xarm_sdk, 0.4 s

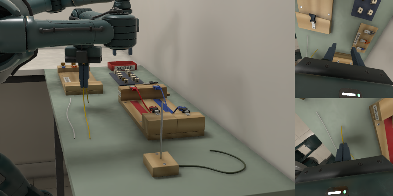R 311 94 881, 0 0 -100, 95 -30 0, 0. L 475 262 953, 0 0 -100, 100 -1 0, 47. Base. Camera 120 -1278 1222, 27 92 -27, 96 -28 2
right.set_servo_cartesian([311.0, 93.8, 881.4, -179.9, -0.1, 72.4])
right.set_gripper_position(4)
left.set_servo_cartesian([474.7, 261.8, 952.5, 179.9, 0.2, 89.4])
left.set_gripper_position(364)
base.move(0.0, 0.0, 0.0)

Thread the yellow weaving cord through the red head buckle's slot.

right.set_servo_cartesian([337.3, 85.4, 941.9, -179.9, -0.2, 54.4])
right.set_gripper_position(0)
left.set_servo_cartesian([474.6, 261.9, 952.5, 179.9, 0.2, 89.4])
